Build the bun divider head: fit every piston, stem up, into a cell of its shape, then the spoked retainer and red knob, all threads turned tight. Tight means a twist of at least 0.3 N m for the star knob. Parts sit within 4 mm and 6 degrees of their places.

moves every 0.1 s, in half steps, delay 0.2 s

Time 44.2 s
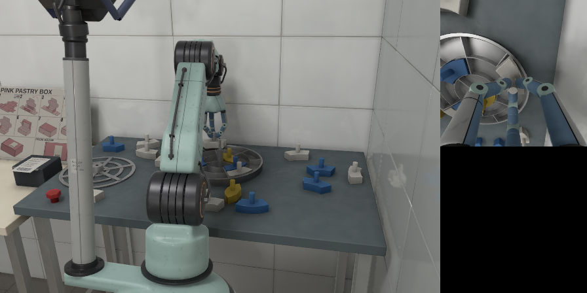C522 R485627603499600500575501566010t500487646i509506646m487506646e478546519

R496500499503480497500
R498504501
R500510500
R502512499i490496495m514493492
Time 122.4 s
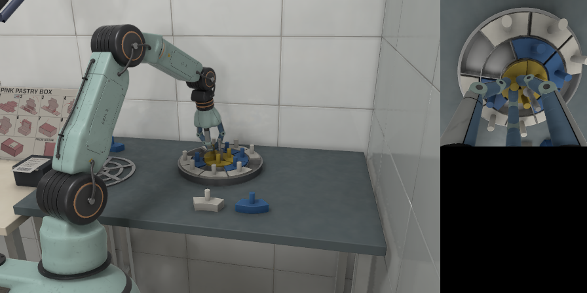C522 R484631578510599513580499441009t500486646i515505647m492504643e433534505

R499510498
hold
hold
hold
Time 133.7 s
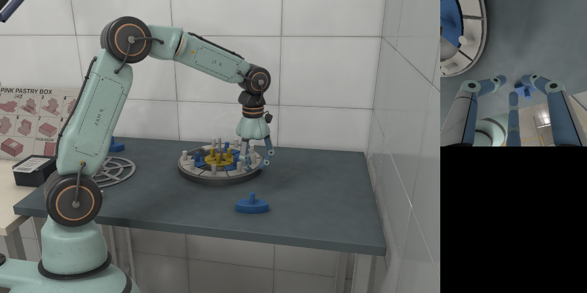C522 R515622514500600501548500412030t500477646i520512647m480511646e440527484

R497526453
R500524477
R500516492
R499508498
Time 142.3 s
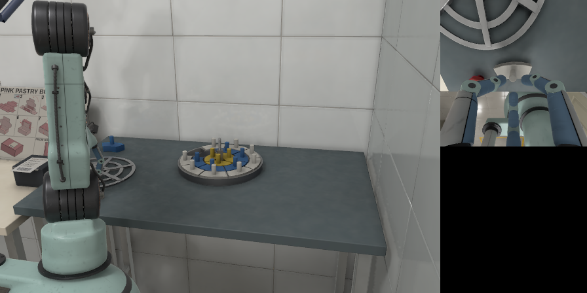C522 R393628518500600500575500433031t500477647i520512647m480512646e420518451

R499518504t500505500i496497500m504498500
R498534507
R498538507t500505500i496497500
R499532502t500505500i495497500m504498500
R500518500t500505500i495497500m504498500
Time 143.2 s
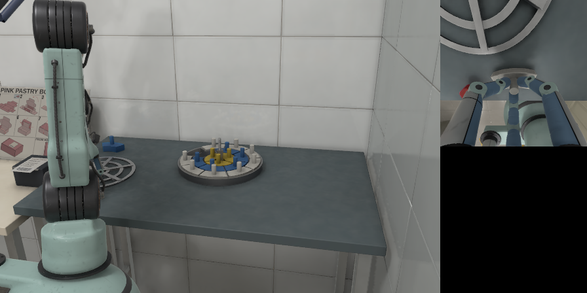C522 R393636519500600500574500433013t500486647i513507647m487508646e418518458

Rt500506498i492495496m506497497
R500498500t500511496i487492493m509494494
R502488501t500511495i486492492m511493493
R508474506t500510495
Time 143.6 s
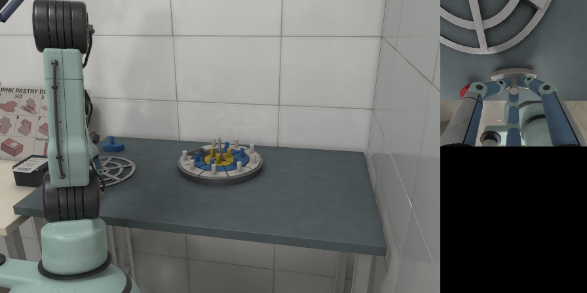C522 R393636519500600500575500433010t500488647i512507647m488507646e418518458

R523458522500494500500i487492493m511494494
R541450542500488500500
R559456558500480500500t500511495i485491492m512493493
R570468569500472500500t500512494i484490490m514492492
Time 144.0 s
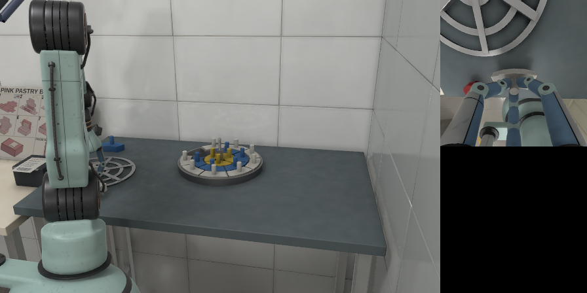C522 R398628524499600500577501437010t500488646i512507647m489507646e417518454

R576478574502468499500t500513493i482489489m515491490
R576486574501466498500
R578488575501466498500m515492491
R578488575499466498500
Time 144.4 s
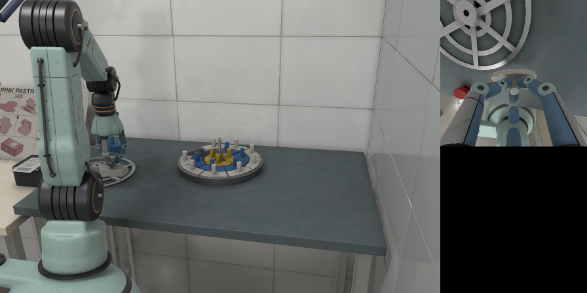C522 R413622539499600500590501456009t500488646i511507647m489506646e412518463

R578488575499466498500
R576488574502466499500
R574488574502466499500
R576488574501466498500
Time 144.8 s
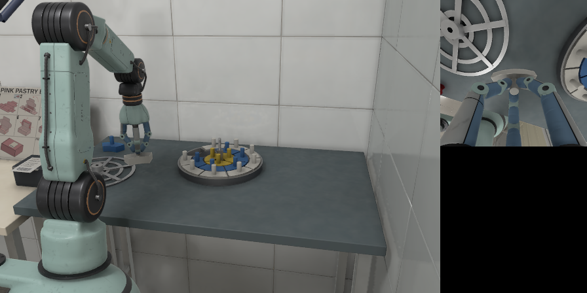C522 R430620555499600500598501479009t500488646i511507647m489507646e413520479

R576488574501466498500
R576488574502466499500
R576490574502466499500
R576494574501468498500
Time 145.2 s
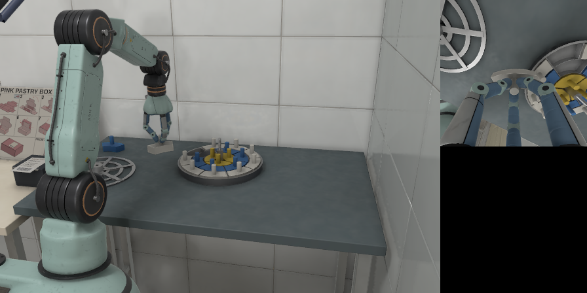C522 R446617571499600500600501505009t500488646i511507647m489507646e420526494

R576504574501470498500
R570518569501472498500
R552538551500480500500
R537550535500488500500
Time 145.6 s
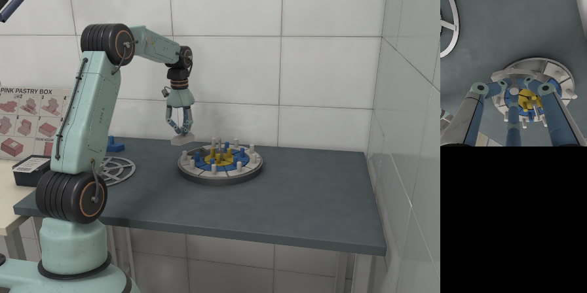C522 R462617587499600500596500527009t500488646i511507647m489507646e428536509

R518544518
R506530505
R500516500i482490489m515493492
R500510500
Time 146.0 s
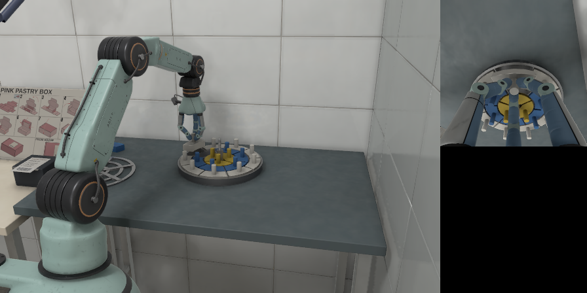C522 R467626592499600500595501532009t500488646i511507647m489507646e433542516

R498506501
hold
hold
hold
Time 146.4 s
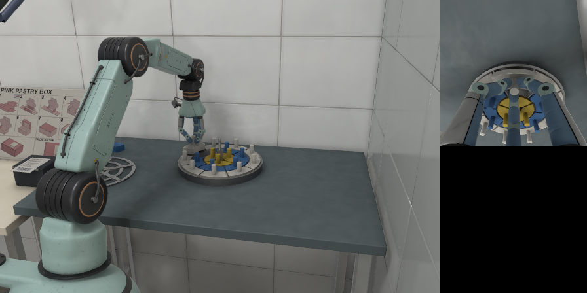C522 R467628592499600500595500532009t500489646i511507647m489507646e433542516

R501504498502500499500
R501508498504498501500
R501512498
R499514498
R500518500
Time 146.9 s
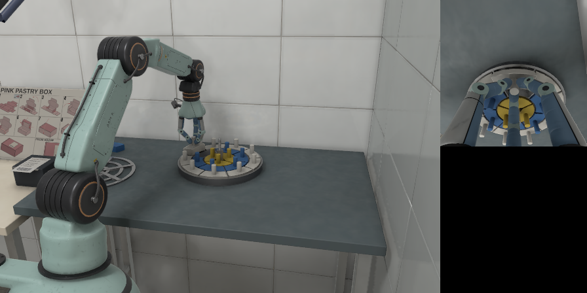C522 R467629592499600502594500533009t500489646i511507647m489507646e433542515

R500520500
R500518500
R500514500
R500508500
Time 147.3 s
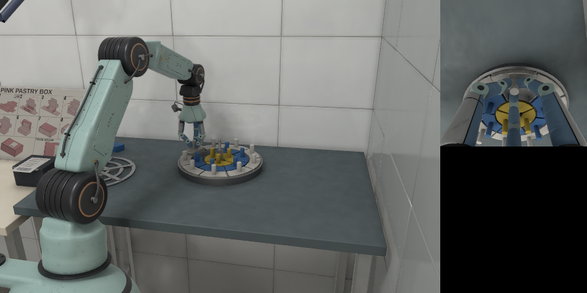C522 R467633592499600502594500533009t500489646i511507647m489507646e433543516

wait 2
R500502500t500507497i490494495m508497496
Rt500500501i499500500m501500500
Rt500498500i502501500m498501500
R500500500t500496500i503502500m497502500
R498488501t500490499i508505499m491505500
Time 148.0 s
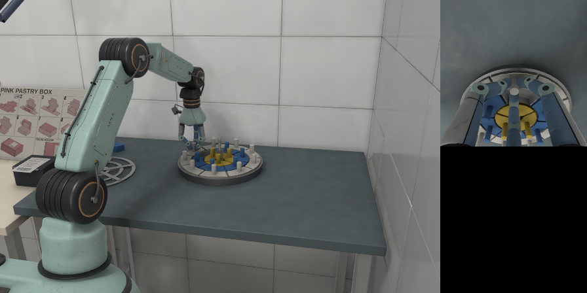C522 R467634592499600503594500533011t500487647i512508647m488508647e433543517

R492472502t500490500i509504499
R474452510500504500500i506502500m495502500
R453442516500508500500t500498500i502500500
R428450523500514500500
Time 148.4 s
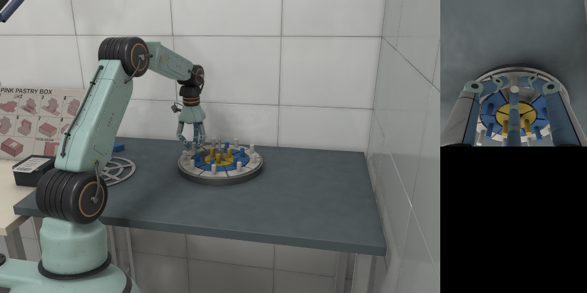C522 R466630592499600502595500533029t500478646i520512646m480512646e431541515

R408468529498518501500
R401486531498520501500
R397496532500522500500
R396500530500522500500
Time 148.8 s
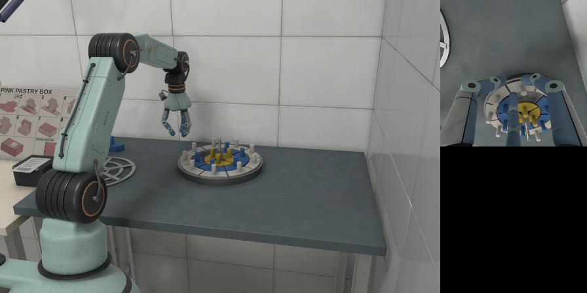C522 R449621597499600502598500522031t500477646i521512647m480512646e424540516

R395502533499522502500
R399502532499520502500
R397502532500522500500
R395500533500522500500
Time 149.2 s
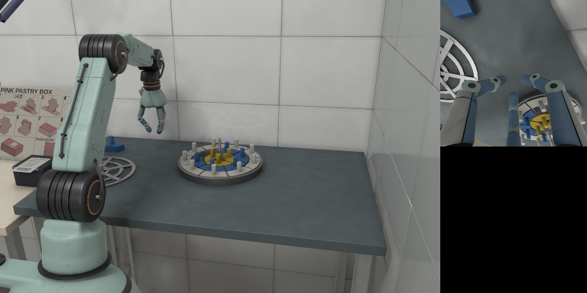C522 R427621604499600501600501506031t500477646i521512647m480512646e417542520

R397502532501520502500
R399506532501520502500
R401510531500520500500
R412518526498516501500
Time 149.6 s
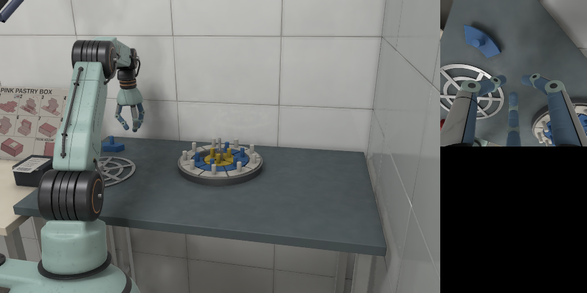C522 R404621611500600501599500490031t500477646i521512647m480512646e408547526

R431524520501510502500
R458526512
R483522505
R494514502500500500500
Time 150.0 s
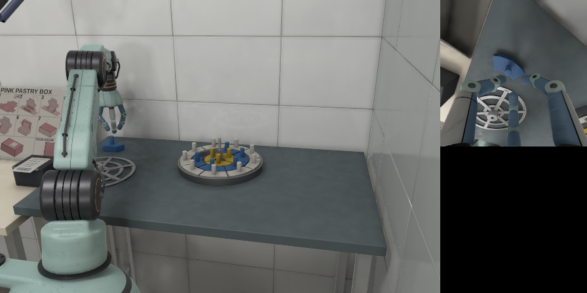C522 R387625616500600500598501480031t500477646i521512647m480512646e401554531

R499508502
hold
hold
hold
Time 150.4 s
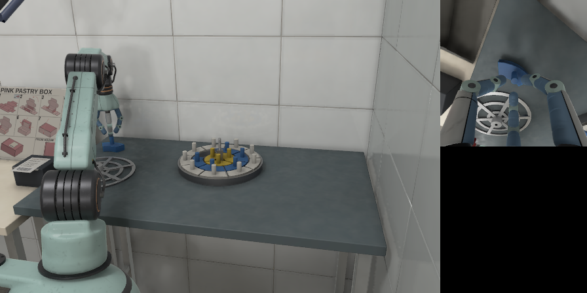C522 R386628616500600500598500479031t500477646i521512647m480512646e401555532

R500516500t500505500i496498500m504498500
R499530502
R499534502t500505500i496498500m504498500
R501530502t500505500i496497500m504498500
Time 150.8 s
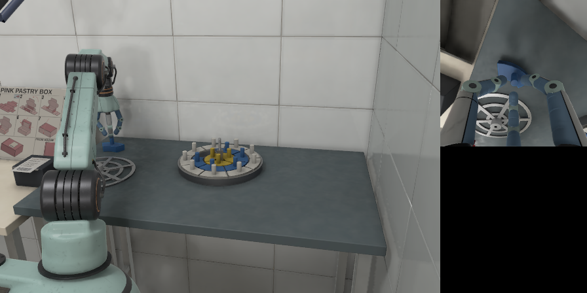C522 R385631617500600500598500479025t500480646i518510647m482510647e401556532

R500518500t500505500i496497500m504498500
Rt500505500i495497500m504498500
Rt500505500i495498500m504497500
Rt500505500i495498500m504497500
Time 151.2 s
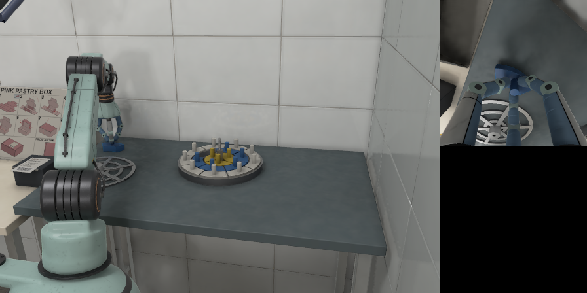C522 R385636617500600500598500479014t500486646i514507647m486508647e401557533

Rt500502499i496498498m503498498
Rt500506496i490494494m509495494
R502498499t500511494i484491490m515491491
R506488498t500512493i483491489m517491490
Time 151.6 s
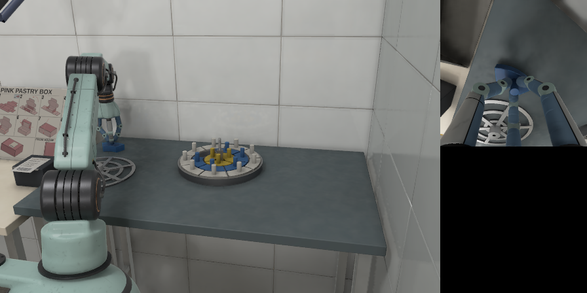C522 R385636617500600500598500479011t500488647i512507647m487507647e401557533

R515474496500498500500
R542464488500492500500
R570460477500486500500
R589462470498478501500
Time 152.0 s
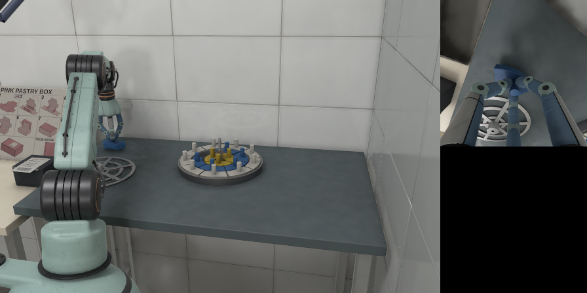C522 R390631616500600501598500482009t500489646i511506646m488507646e403554531

R599468467498470501500
R603474468500466500500
R603476468499468498500
R601476468499468498500
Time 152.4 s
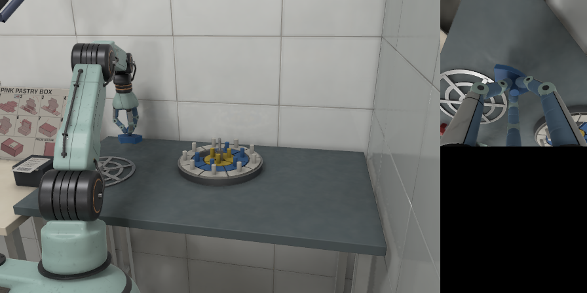C522 R410624609499600500600501503009t500489646i511506646m488507646e412545524

R603478468500466500500
R605476467500466500500
R604476465498466499500
R601478468498468499500
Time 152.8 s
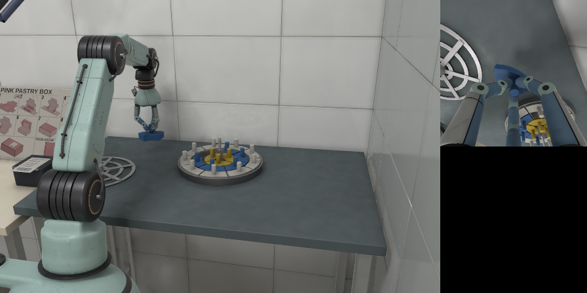C522 R433619602499600501596501527009t500489646i511506646m488507646e420541518

R601478468499468498500
R603478468499466498500
R603484466500466500500
R599504469500468500500
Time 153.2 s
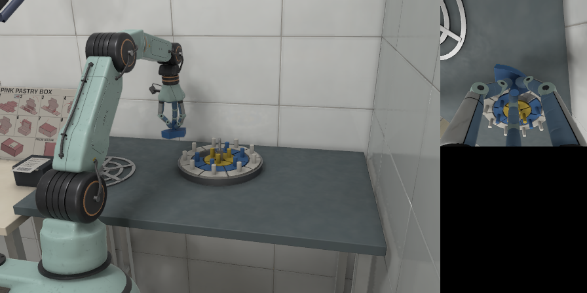C522 R455614595500600500587500550009t500489646i511506646m488507646e427539514

R595524470499472498500
R570546477499480498500
R542560486499490498500
R517552493
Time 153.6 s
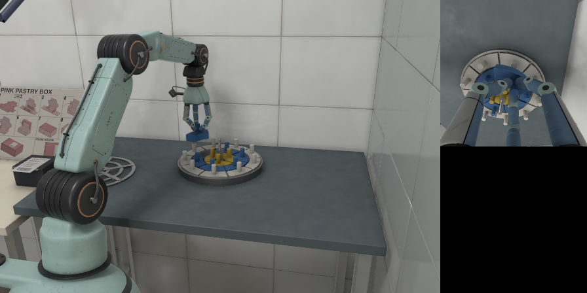C522 R475619589499600500575500566009t500489646i511506646m488507646e435541514

R504534499500498500500
R500518500
R500510500
R500504500
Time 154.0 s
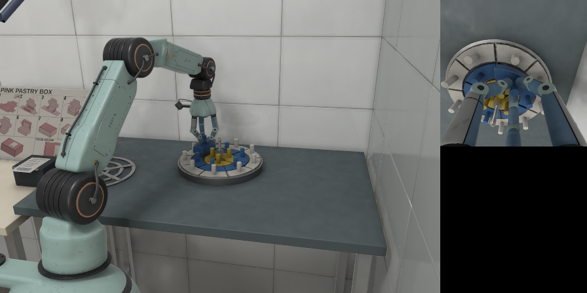C522 R477627588499600500573500568009t500489646i511506646m488507646e436543515

hold
hold
R501504498501502498500
R503508497501502496500
R501512498
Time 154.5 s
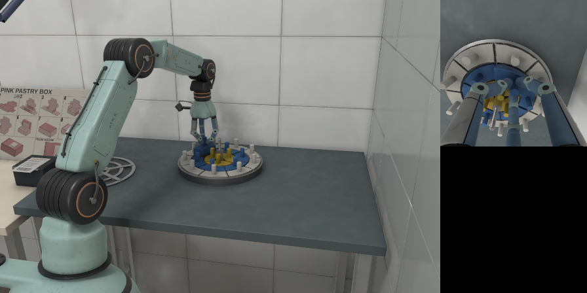C522 R477628588500600500573500568009t500489646i511506646m488507646e436543515

R500516500
R500522500
R500522500
R500518500
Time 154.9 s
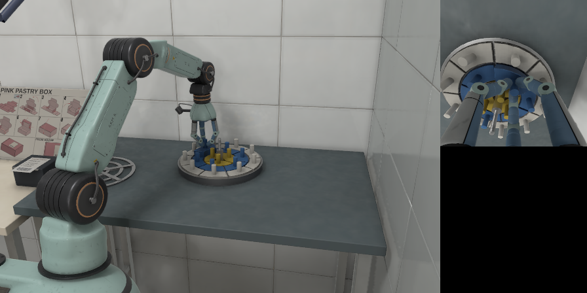C522 R477631588501600501574499567009t500489646i511506646m488507646e436543515

R500514500
hold
hold
hold
